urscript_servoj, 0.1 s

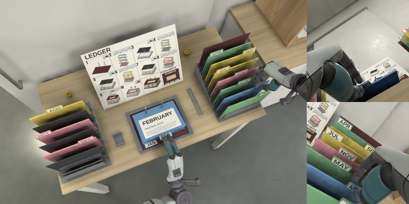R joints 94 69 -55 100 63 -65 30, 804 -458 195, 12 -1 -99, 99 0 12, 13, tips 21 41 153, 34 75 155, 9 75 154. L joints 75 31 -88 105 -70 -79 105, 751 -18 49, 98 -4 -19, -19 3 -98, 4, tips 21 -45 152, 28 -70 153, 7 -69 153. Torso joints 425. Base. Camera 539 124 1114, 35 -13 -93, -36 -93 -1
servoj([1.6452, 1.2015, -0.9593, 1.7458, 1.0922, -1.1351, 0.5172]) # right
rq_move(227) # right
set_thumb([0.021, 0.041, 0.153]) # right
set_index([0.034, 0.075, 0.155]) # right
set_middle([0.009, 0.075, 0.154]) # right
servoj([1.3082, 0.5482, -1.5296, 1.8384, -1.2235, -1.3842, 1.8256]) # left
rq_move(246) # left
set_thumb([0.021, -0.045, 0.152]) # left
set_index([0.028, -0.070, 0.153]) # left
set_middle([0.007, -0.069, 0.153]) # left
set_torso([0.425])
set_base([0.000, 0.000, 0.0000])

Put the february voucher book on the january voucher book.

servoj([1.6301, 1.2031, -0.9650, 1.7459, 1.0825, -1.1153, 0.5234]) # right
set_thumb([0.021, 0.041, 0.154]) # right
set_index([0.033, 0.074, 0.155]) # right
set_middle([0.009, 0.074, 0.155]) # right
servoj([1.3043, 0.5773, -1.5201, 1.9376, -1.1484, -1.4085, 1.7464]) # left
rq_move(241) # left
set_thumb([0.021, -0.044, 0.152]) # left
set_index([0.028, -0.071, 0.153]) # left
set_middle([0.007, -0.071, 0.153]) # left
